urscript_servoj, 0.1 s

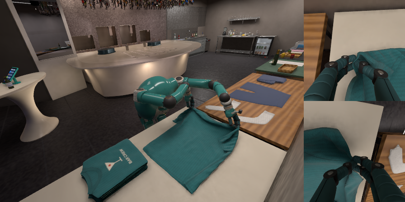R joints 126 22 -71 112 84 -82 20, 327 165 99, 15 26 -95, -18 96 23, 0, tips 0 -3 145, 12 4 147, -12 2 147. L joints 109 59 -68 82 -114 76 -40, 716 201 99, 52 5 -85, 0 -100 -6, 0, tips 0 8 146, 12 -3 147, -12 -5 147. Torso joints 363. Base. Camera 1035 -721 788, -74 48 -48, 57 82 -6
servoj([2.2071, 0.3773, -1.2420, 1.9556, 1.4613, -1.4289, 0.3510]) # right
rq_move(255) # right
set_thumb([0.000, -0.003, 0.145]) # right
set_index([0.012, 0.004, 0.147]) # right
set_middle([-0.012, 0.002, 0.147]) # right
servoj([1.9000, 1.0228, -1.1823, 1.4394, -1.9959, 1.3257, -0.6964]) # left
rq_move(255) # left
set_thumb([0.000, 0.008, 0.146]) # left
set_index([0.012, -0.003, 0.147]) # left
set_middle([-0.012, -0.005, 0.147]) # left
set_torso([0.363])
set_base([0.000, 0.000, 0.0000])

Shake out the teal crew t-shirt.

servoj([2.2020, 0.3526, -1.2529, 1.9316, 1.4528, -1.4236, 0.3496]) # right
set_thumb([0.000, 0.024, 0.128]) # right
set_index([0.012, -0.019, 0.134]) # right
set_middle([-0.012, -0.019, 0.134]) # right
servoj([1.8842, 1.0347, -1.1811, 1.4411, -1.9925, 1.3116, -0.7049]) # left
set_thumb([0.000, -0.020, 0.129]) # left
set_index([0.012, 0.020, 0.134]) # left
set_middle([-0.012, 0.016, 0.134]) # left
set_base([0.000, 0.000, 0.0002])
